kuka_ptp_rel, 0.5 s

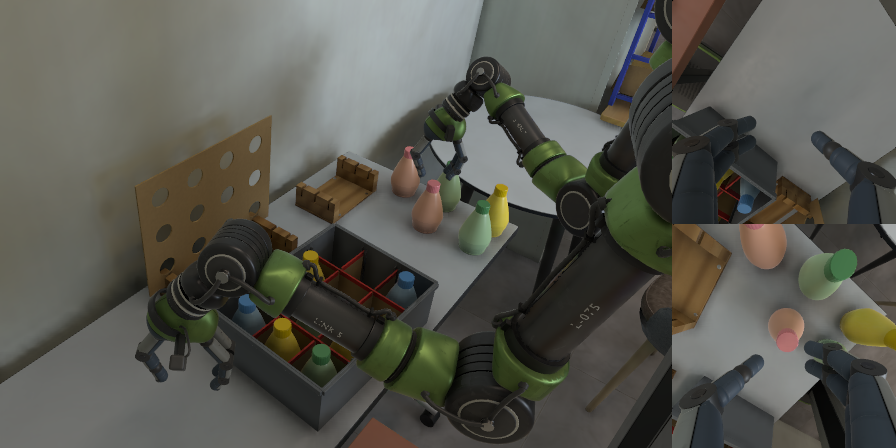R joints 35 2 109 -143 94 -60, 457 -401 166, 0 0 -100, -83 -56 0, 44, tips 0 -31 145, 12 30 147, -12 30 147. L joints 11 9 105 -12 -75 -163, 559 339 186, 0 0 -100, 87 49 0, 60, tips 0 39 146, 12 -38 147, -12 -38 146. Torso joints 676. Base. Camera 170 751 898, 32 -72 -62, -88 -47 8

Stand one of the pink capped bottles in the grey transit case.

R: PTP_REL {A1 0.54, A2 0.06, A3 -0.29, A4 0.16, A5 0.11, A6 -0.55}
R: GRIP(43.9)
L: GRIP(60.1)
